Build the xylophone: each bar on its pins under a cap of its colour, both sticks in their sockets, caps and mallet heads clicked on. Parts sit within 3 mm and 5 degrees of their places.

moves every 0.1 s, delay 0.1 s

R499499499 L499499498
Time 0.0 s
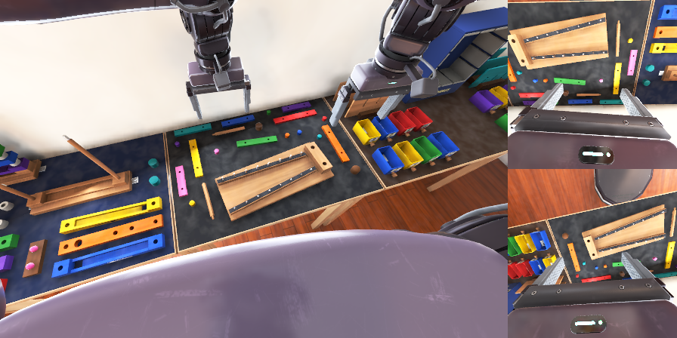C560 R556585334500600500402500482110e603502277 L475592347500600500402500482110e425511293

R499502499 L499502498
R499509498e498509502 L499509499e502511501
R499517498e498518502 L499517499e502520501
R500522499e499522502 L499522499e502524501
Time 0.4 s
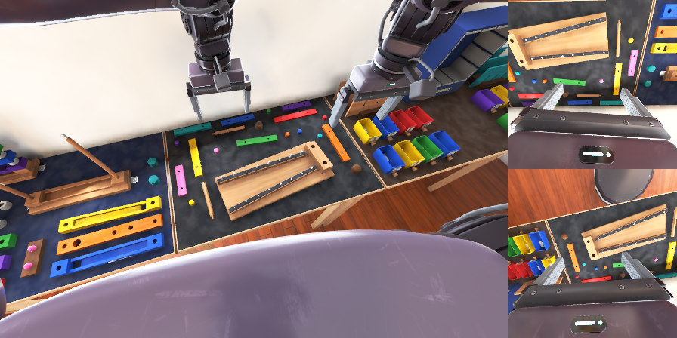C560 R556586334500600500402500482110e603501277 L475592347500600500402500482110e425510293

R500523499e499521503 L499524499e502523502
R499522498e499520503 L499523498e502522502
R499518498e498519502 L499518498e502520501
R499510499e497516500 L499511498e503516499
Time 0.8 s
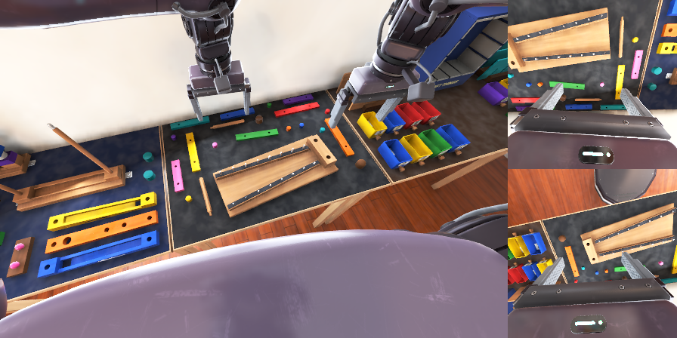C560 R556587334500600500402500482110e603501277 L475594347500600500402500482110e424510293

R499502499
hold
hold
hold
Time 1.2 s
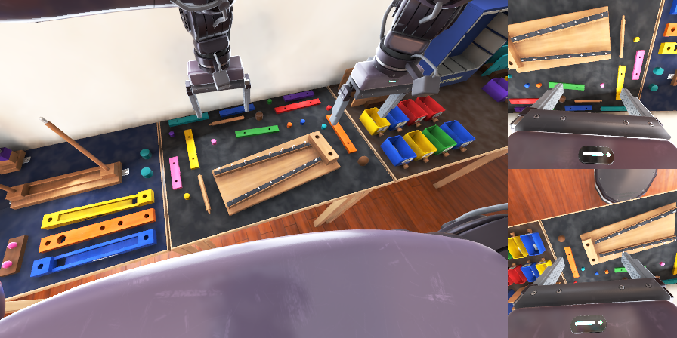C560 R556584334500600500402500482110e603502277 L475591347500600500402500482110e425510293

hold
hold
R500499499
R502499499501501500500
R505499499501502501500
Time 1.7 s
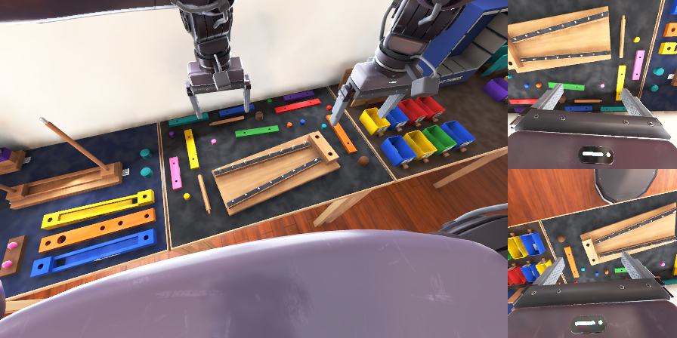C560 R556585334500600500402500482110e603502277 L475592347500600500402500482110e425510293

R507498499501503501500e503501496
R509498500501505502500e503500494
R511499499501505502500e505502493
R513499499501506502500e507505492
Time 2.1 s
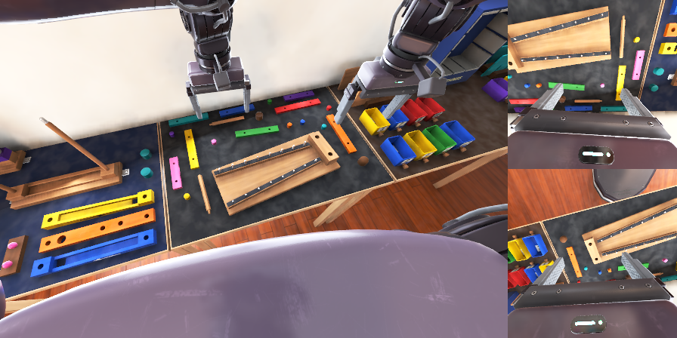C560 R560585335497600501401498488110e606503273 L475592347500600500402500482110e425510293

R514499499501506503500e508506490
R515500499501507504500e510507489
R515501499501507505500e511509488
R514503498501508505500e511511488
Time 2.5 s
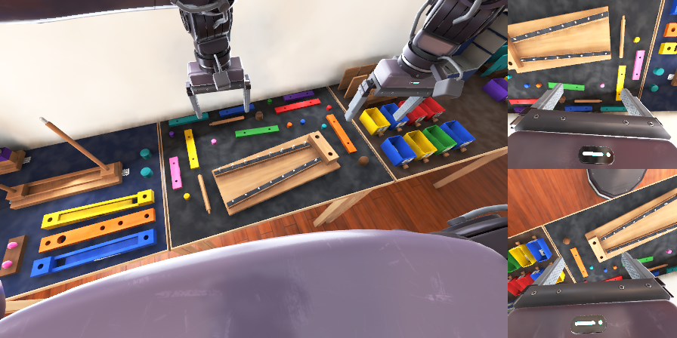C560 R566585335492600503400492497110e611507267 L475592347500600500402500482110e425511293

R513504497501508505500e511513488
R512505497501507506500e511515488 L499499499
R510508497501507507500e511517489
R507510496500507508500e511520491
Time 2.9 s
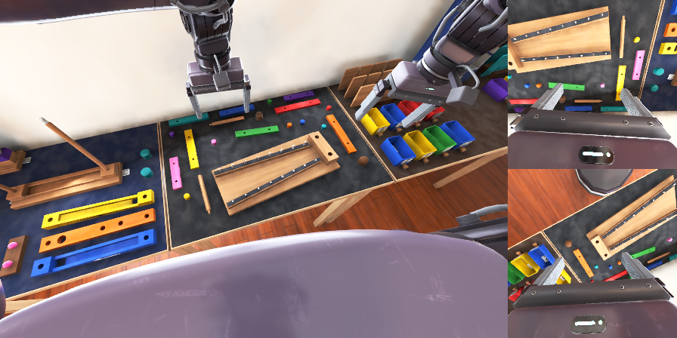C560 R572587334483598506402483509110e616515261 L475592347500600500402500482110e425510293

R503512496499506509500
R499514497499505509500
R495515497499504509500e508525497
R490515498499503509500e508529500
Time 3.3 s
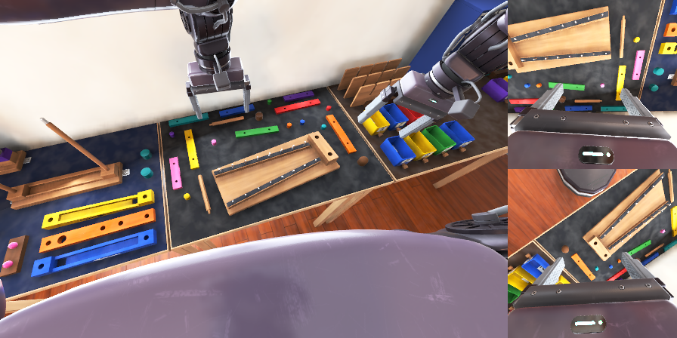C560 R573593334472596507406471516110e619522259 L475592347500600500402500482110e424511293

R485515499499501509500e506529505
R481516499499499509500e504528508
R477516499498498509500e503531512
R473514500498497508500e500528516
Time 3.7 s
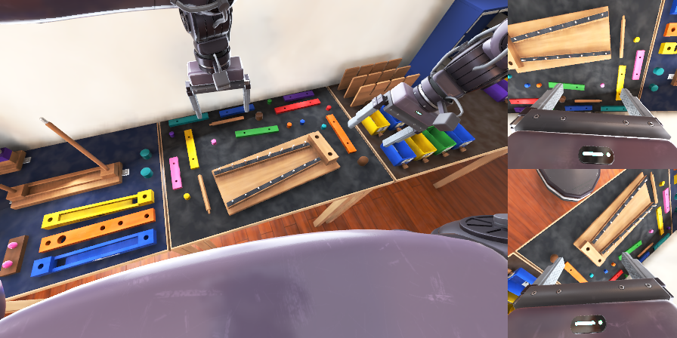C560 R567600334458591506411458519110e622534259 L475592347500600500402500482110e424510293

R469512501499496507500e498524520
R468512500499495506500
R467509501499493504500
R466509500499492503500e492520527
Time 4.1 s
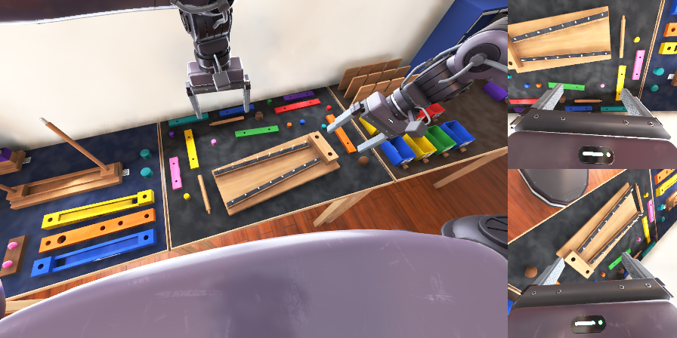C560 R553607335447585500416448514110e621547269 L475592347500600500402500482110e424511293

R467507500499492502500e491511527
R469505499500491500500e490502527
R472504499500491498500e488498529
R475503499501491497500e487497527
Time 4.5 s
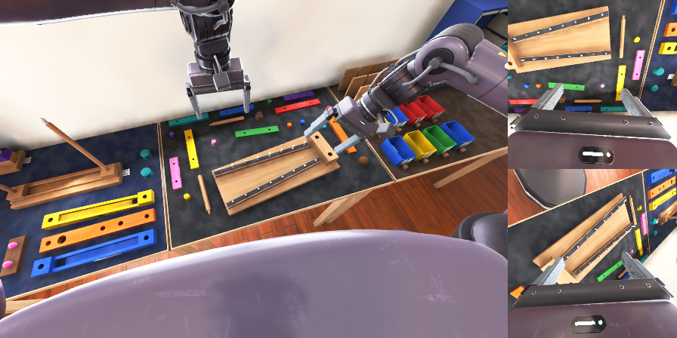C560 R540610335446584492416446505110e618549277 L475592347500600500402500482110e424511293

R479503499501491496500e486493525
R483503500502491495500e486489524
R487502501503492493500e486487523
R492501502503493492500e486485521
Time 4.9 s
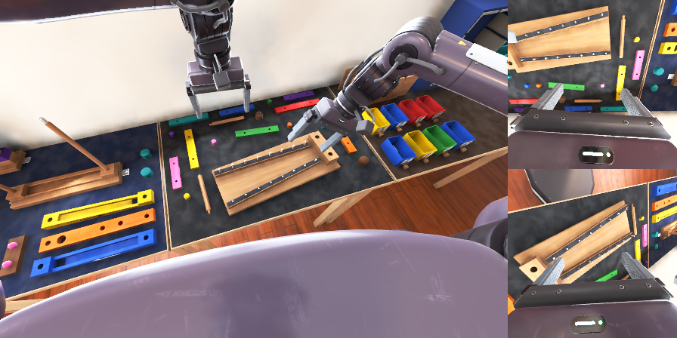C560 R530611336454588486412453490110e611544290 L475591347500600500402500482110e425510293

R496501503503494491500e485481519
R500501504503494491500e486479516
R504499506503495491500e486477513
R507497507504496490500e487479511
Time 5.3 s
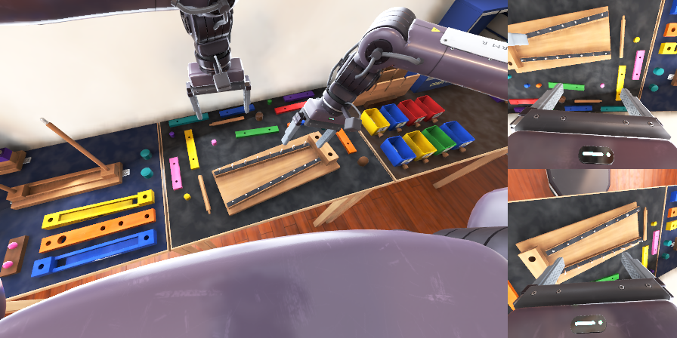C560 R530612338468594487408465480110e605535297 L475592347500600500402500482110e425510293

R509496507504497490500e487479509
R511496507504498491500e488478506
R513495508504498491500e490479504
R513494508504499491500e489481504
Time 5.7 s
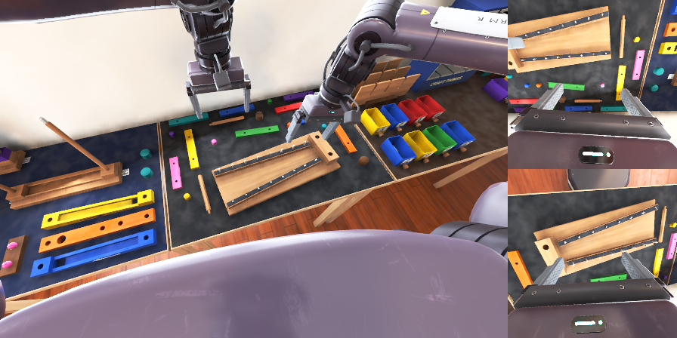C560 R534611341480598491406479475110e601528299 L475592347500600500402500482110e425510292

R513493508504499492500e490483503
R513493507504500493500e491484501
R512494506503500494500e492486501
R510494505503500495500e492489501
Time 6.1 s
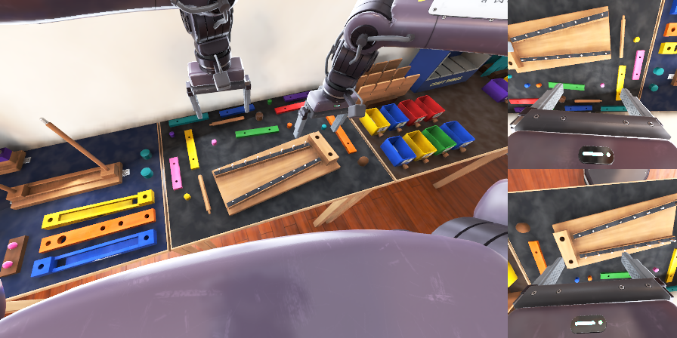C560 R540609345492600496404492473110e598520299 L475592347500600500402500482110e425510293

R508495504502500496500e493491501
R506496502502500497500e494493501
R504496501501500498500
R502497500
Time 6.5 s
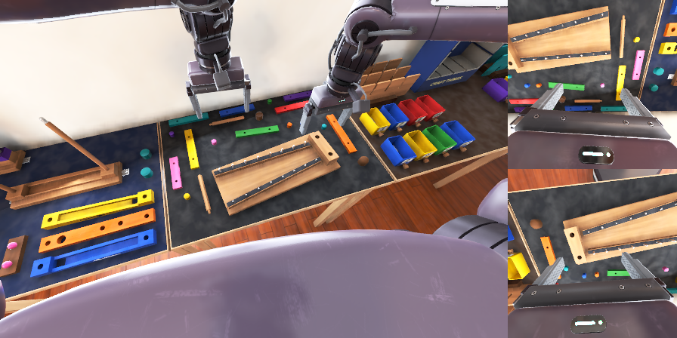C560 R544607347499600500404499472110e596515298 L475591347500600500402500482110e425510292

R500499499500500499500
hold
R499499499
hold
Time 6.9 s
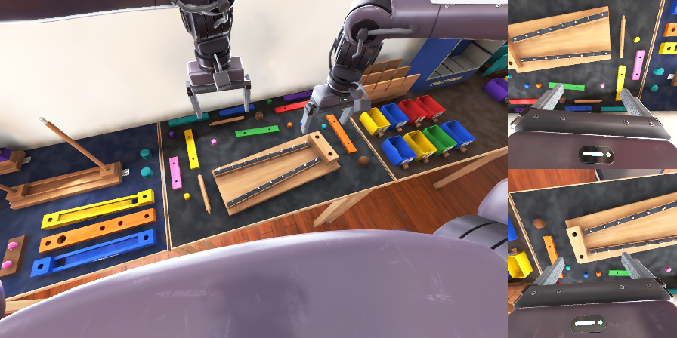C560 R545606348500600500404500472110e596515298 L475592347500600500402500482110e425510292

L499501498500500500460
L499506498500500500460
L496514500500500500460e501503502
L489525502501499500460e497506503
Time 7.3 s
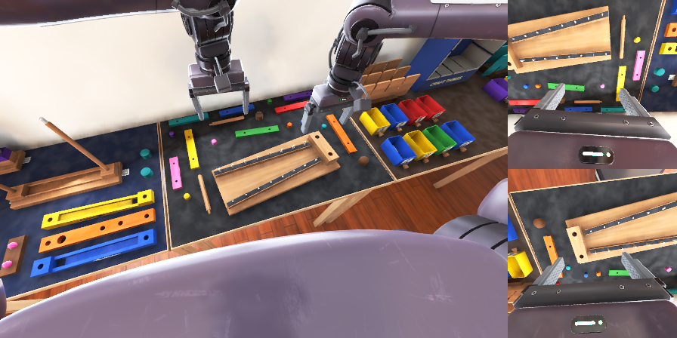C560 R545606348500600500404500472110e596515298 L475594346500600499402500482096e425511293

L480534505501498500460e491514505
L471539507500497499469e484524507
L464540510500497499500
L461541511500497500500
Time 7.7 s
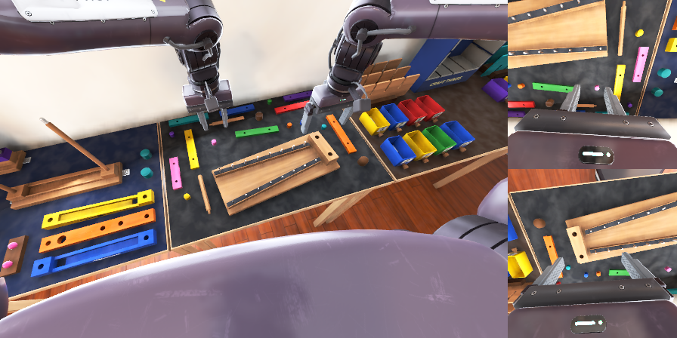C560 R545607348500600500404500472110e596515298 L466609350500600500402500478043e420517294

L462540510501497500500
L462539510501497500500
L463539510500497500500e488533503
L466539509500497500500e491535503
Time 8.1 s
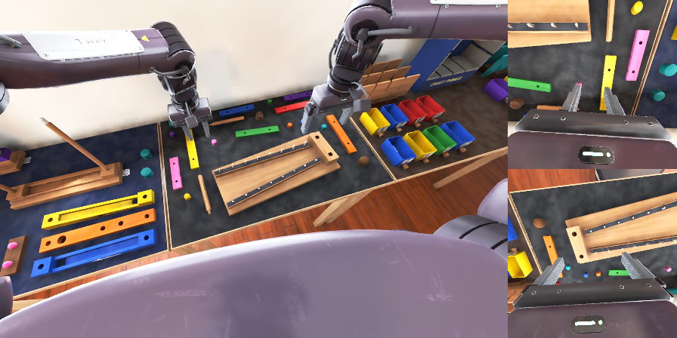C560 R545607348500600500404500472110e596515298 L447630356500600500404500473043e411532296

L471535507501497500500e495531502
L481524505e497524501
L491513501
L497504499
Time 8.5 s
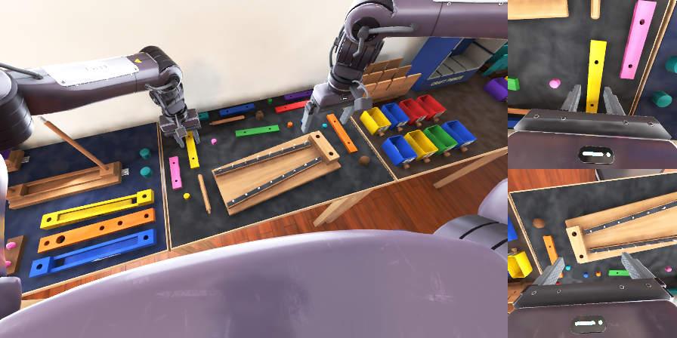C561 R545605348500600499404500472110e596515298 L438641358500600500404500471043e409540296

hold
hold
hold
hold
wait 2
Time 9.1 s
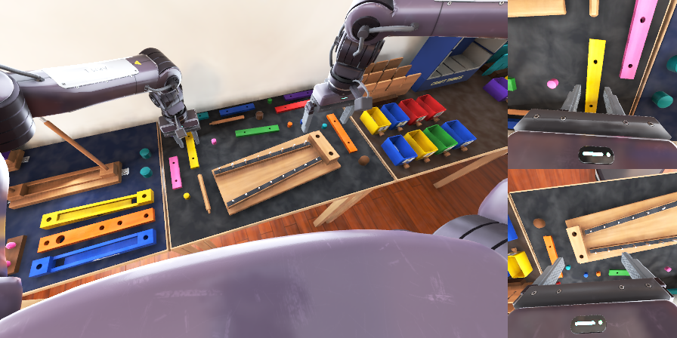C560 R545605348500600500404500472110e596515298 L438641358500600500404500471043e409540296

L499499498
L499499497
hold
hold
L499503499
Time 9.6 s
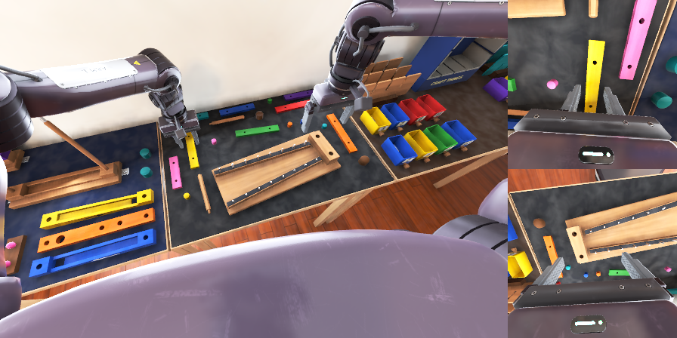C560 R545605348500600500404500472110e596515298 L438641358500600500404500471043e408540296

L499507500
L499511499
L499513499500500500460
L499511499500500500460
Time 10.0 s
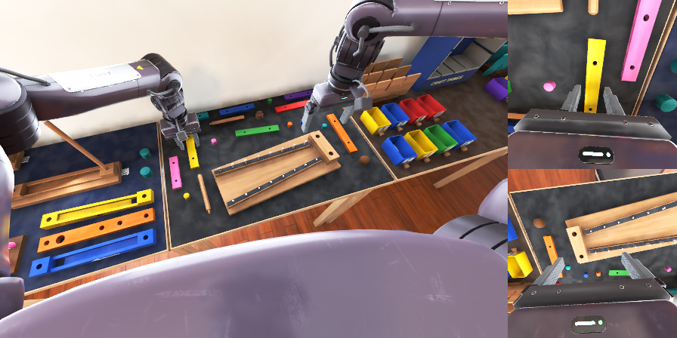C560 R545605348500600500404500472110e596515298 L438644358500600500404500471043e409542296

L499506499500500500460
L499502498
hold
hold
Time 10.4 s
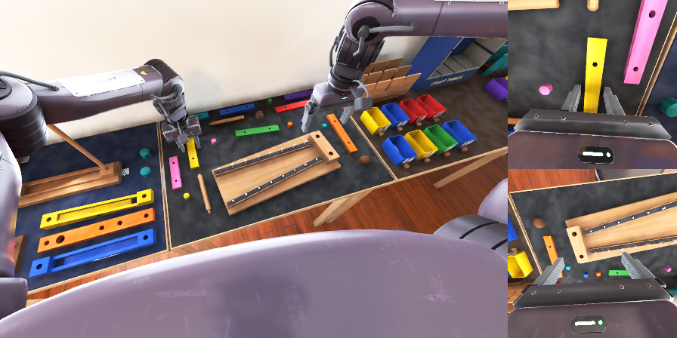C560 R545605348500600500404500472110e596515298 L438647358500600500404500471043e410544297

hold
L500499499500500500468
hold
hold
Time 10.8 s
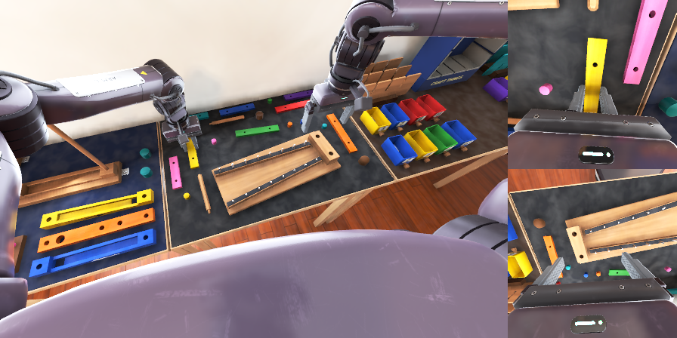C560 R545605348500600500404500472110e596515298 L438647358500600500404500471027e410544297

hold
L501491497500502500500
L504481496500507500500
L510468493500517500500
L517461488500527500500e502471498
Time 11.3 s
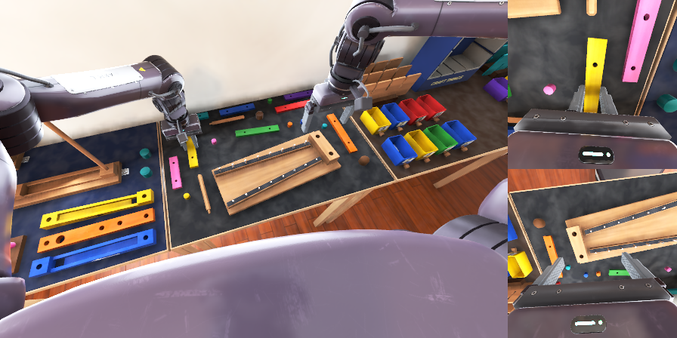C560 R545605348500600500404500472110e596515298 L439643358500600500403500475027e409542296

L522471485500534500500e506474499
L525486484500538500500e510482501
L525496484500539500500
L525499485500539500500
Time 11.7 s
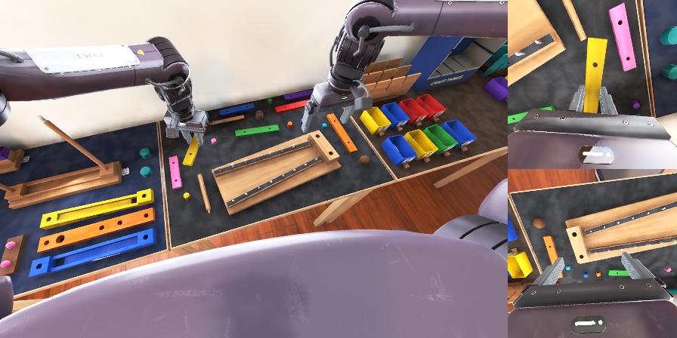C560 R545605348500600500404500472110e596515298 L450631352500600500405500532027e411529296

L525499485500539500500
L525499484500539500500
L525499484500539500500e517489503
L524499484500539500500e519489503
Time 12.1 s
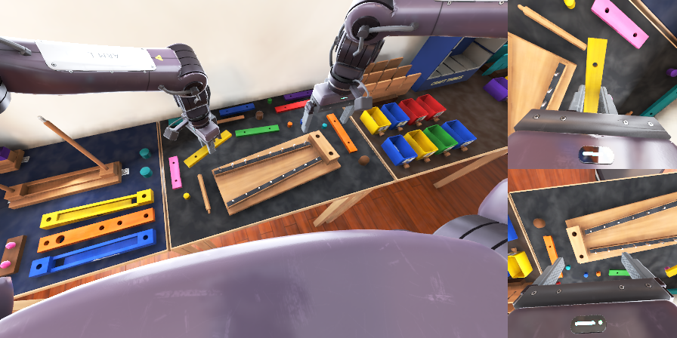C560 R545605348500600500404500472110e596515298 L461631345500600500440500580027e417525296

L525499485500539499500e519490502
L525500484500539499500
L525499484500540500500
L524499485500539500500
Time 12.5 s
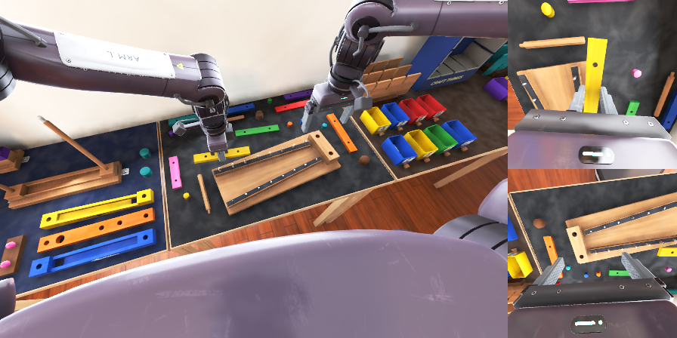C560 R545605348500600499404500472110e596515298 L471631339500600500489500599027e422521297

L524499485500539500500
L525499484500539500500e525489499
L525499484500539500500
L524499485500539500500e520496500
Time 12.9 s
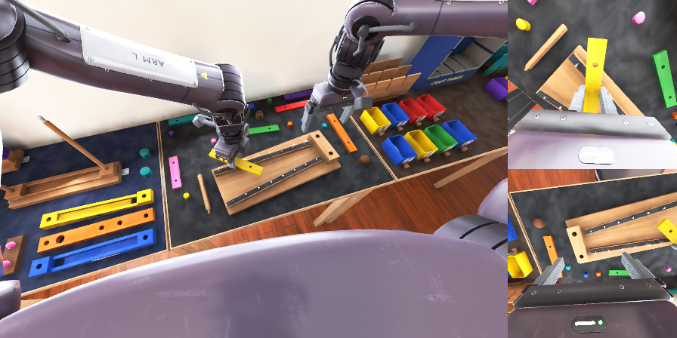C560 R545605348500600500404500472110e596515298 L482631333500600500548500588027e432517296

L522499485500536499500e515501501
L519500487500531499500e511505502
L512499492500520500500e506506502
L506499495500510500500e503505502
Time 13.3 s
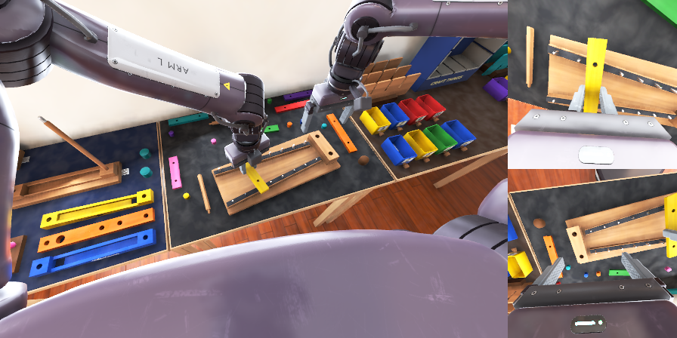C560 R544605348500600500404500472110e595515298 L493631326500600500588500547027e439516297

L502499497500504499500e501502501
Le501502501
L499499499501500500500
hold
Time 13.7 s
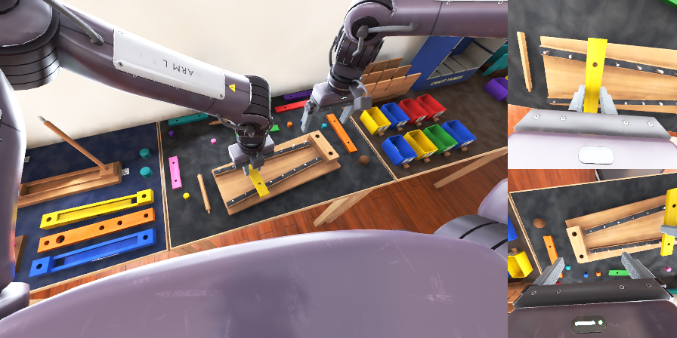C560 R544605348500600500404500472110e596515298 L494631326500600500591500541027e439517297

hold
hold
L498502500499500500500
L498506501
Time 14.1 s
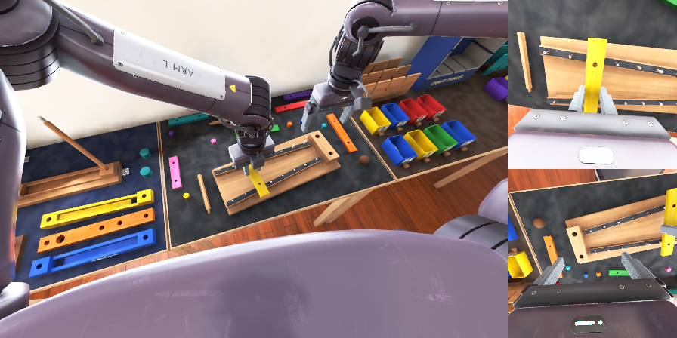C560 R544606348500600500404500472110e596515298 L494632326500600500591500541027e439517297

L499509500
L499511499e499514505
L499511499e497517506
L499509500501500500510e498515505
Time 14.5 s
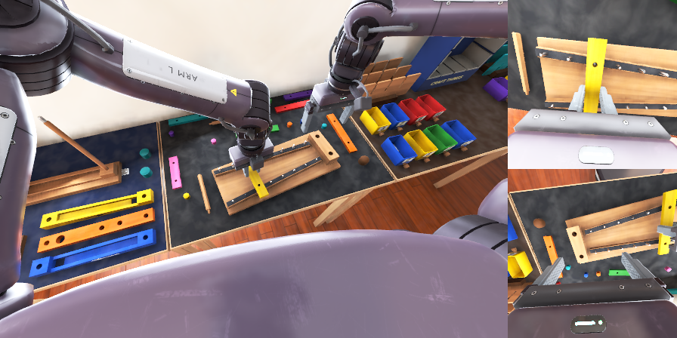C560 R544606348500600500404500472110e595515298 L493635326500600499591500541027e439520298

L499506499e500509503
L499504498500500500500e502504501
hold
L499500499
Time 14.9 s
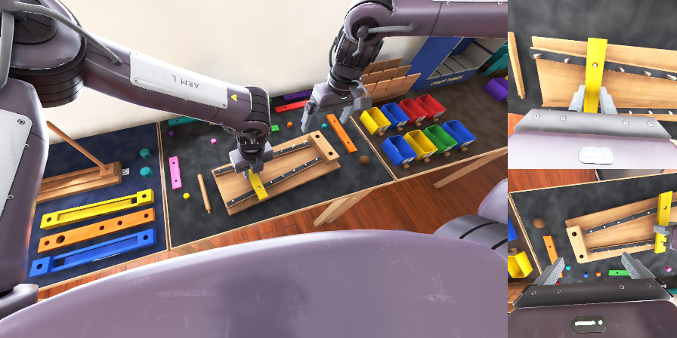C560 R545606348500600500404500472110e596515298 L493639326500600500591500541027e439524299

hold
hold
hold
hold
L500491499
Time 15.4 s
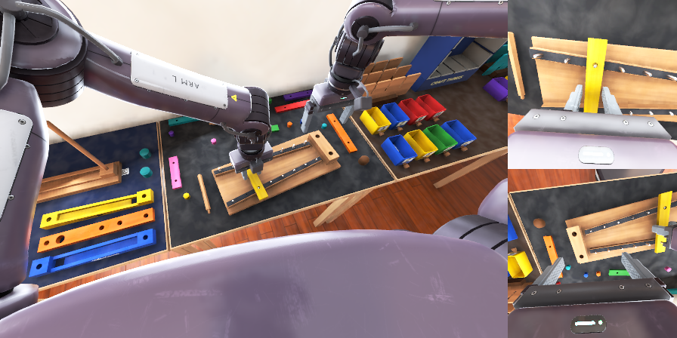C560 R545605348500600500404500472110e596515298 L493639326500600500591500541037e439524299

L499485499500500500496
L495487498
L489492495
L474496491
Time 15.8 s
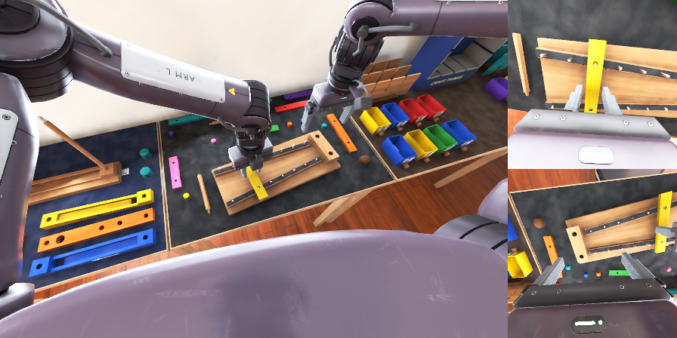C560 R544605348500600500404500472110e595515298 L492634326500600499591501541034e436520298

L458499487
L447500483500499500500
L441501481
L440504480500499500500e444502482
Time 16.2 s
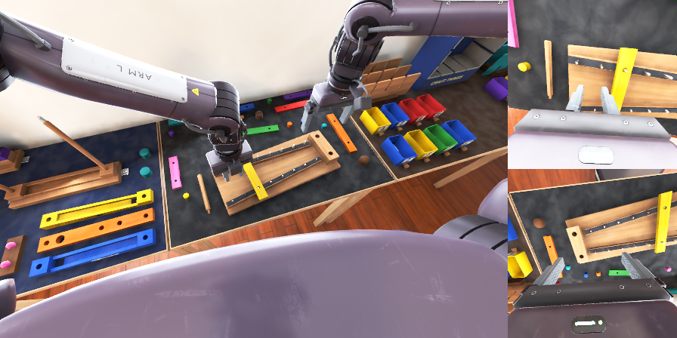C560 R544605348500600500404500472110e596515298 L473634320500600500591500542033e417517294

L441507481e439515479
L445510482500499500500e441526476
L453511484e450529475
L468509489e470519482
